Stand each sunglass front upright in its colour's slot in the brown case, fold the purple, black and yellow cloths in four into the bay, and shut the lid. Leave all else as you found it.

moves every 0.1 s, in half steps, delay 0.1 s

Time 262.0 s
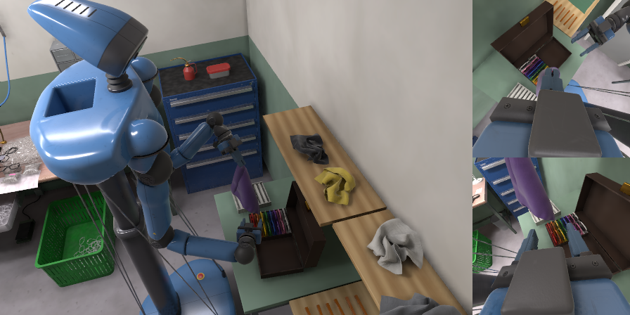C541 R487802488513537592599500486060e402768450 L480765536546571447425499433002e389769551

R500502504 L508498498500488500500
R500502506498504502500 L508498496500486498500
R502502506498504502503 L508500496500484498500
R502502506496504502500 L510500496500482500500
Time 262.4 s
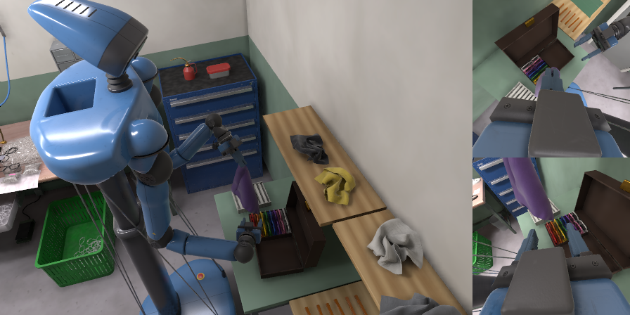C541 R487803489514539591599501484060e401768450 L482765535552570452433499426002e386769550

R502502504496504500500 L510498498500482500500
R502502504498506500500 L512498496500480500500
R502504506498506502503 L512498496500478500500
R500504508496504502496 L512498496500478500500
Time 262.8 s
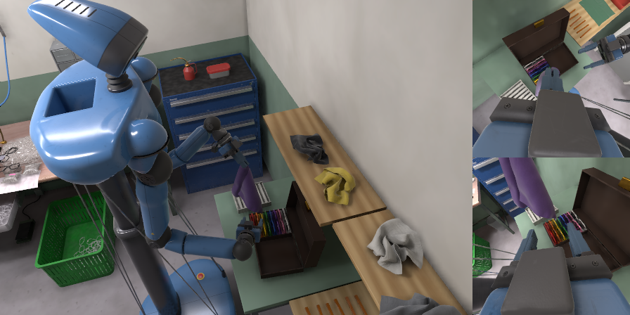C541 R487803490518541590598502480063e399767450 L484765535558571459443499418002e385769550

R500502506496504502500 L512498496500476500500
R502502506498506502500 L512500496500474500500
R502502506498506502500 L514498496500474500500
R502502506496506502496 L514498496500474500500
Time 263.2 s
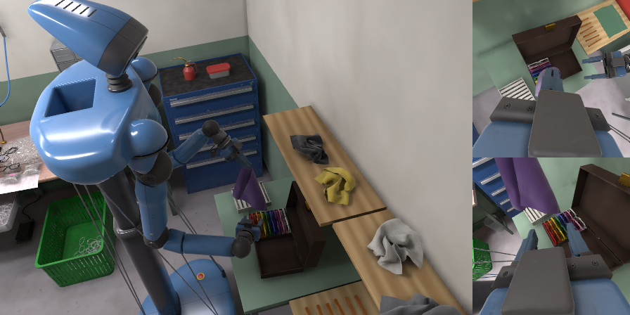C541 R488804492520544588597503476059e397767449 L487765533565571473462499407002e384769552

R502502506496508502497 L514498496500474500500
R500502506498508500500 L514498496500474500500
R500502506498506500500 L512498496500472500500
R502500506496506502500 L512498496500472500500
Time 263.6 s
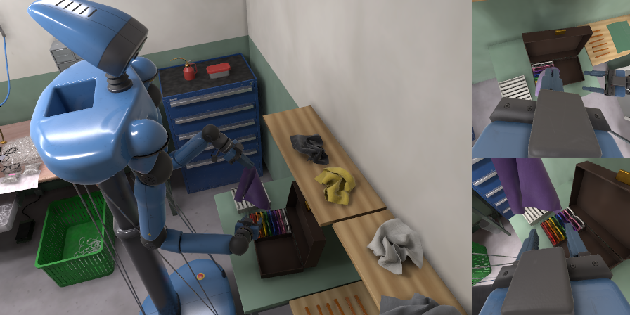C541 R488805493525546585596503471056e395766448 L490764533569571487482499402002e386769552

R502500506496508502500 L514500496500472500500
R502500506498508500503 L514500496502472500500
R500500504498506500500 L512498494502472500500
R500500504498506500500 L512498494500472500500
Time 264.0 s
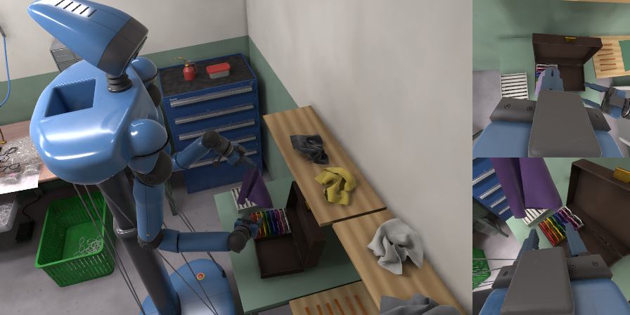C541 R488805494528548583594503466056e393766448 L493764532571571501501500400002e389769552

R502498504498508500497 L512498496500472500500
R502498506498508500496 L512498496500474500500
R500498506498506500500 L512498496500474500500
R500498504498506500500 L510500496500474502500
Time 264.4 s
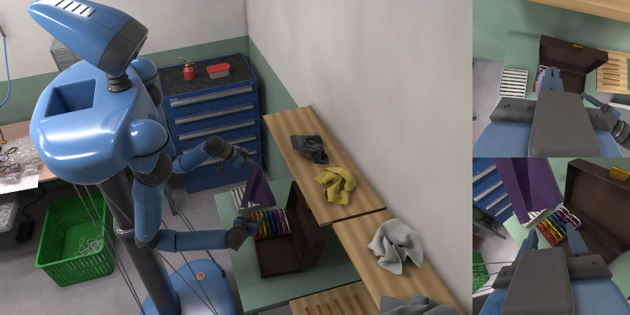C541 R489804495533550580592503461059e390765446 L496764531568571517525500403002e397769549

R500496502498506500500 L510500496500474502500
R502496502500506498500 L510498496500476500500
R502496504500508498496 L510498496500476500500
R500496504498508500500 L508498496500476500500
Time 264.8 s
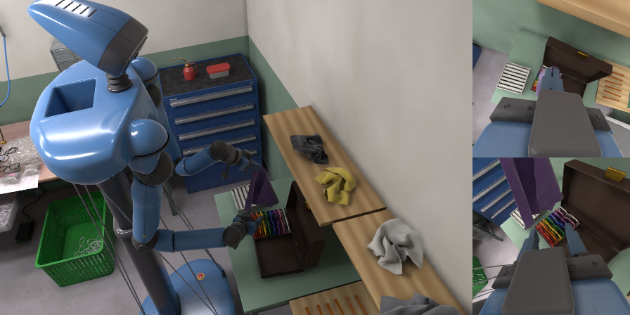C541 R489804496538550578590502456055e388764445 L498764530564571530543500410002e404768544

R500496502498506500500 L508498496500478500500
R500494502500504498506 L508500496500480500500
R500494504500504498500 L506500496500480500500
R502494504500506498500 L506498498500482500500
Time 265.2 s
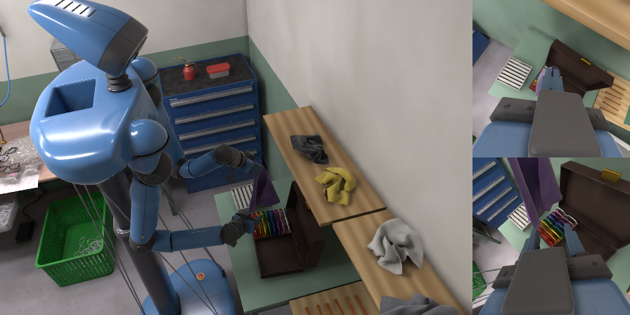C541 R489803497541550576588501452051e386763443 L500764529558571540557500418002e409767540

R500496502500506500500 L506498498500484500500
R500496502500504500500 L504498496500486500500
R500496502500504498500 L504500496500488500500
R500496500 L502500498500492500500
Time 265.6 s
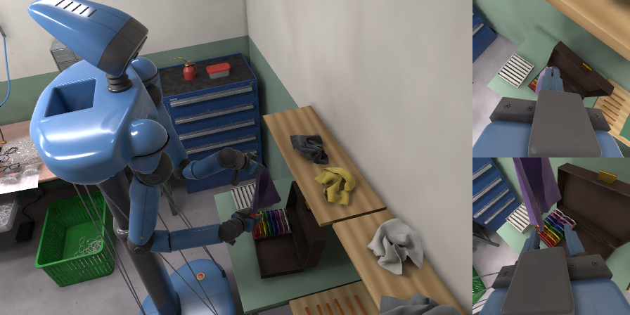C541 R489802497544550574586500449051e385763442 L501764528553571546566500425002e413765537

L500498500
hold
hold
hold
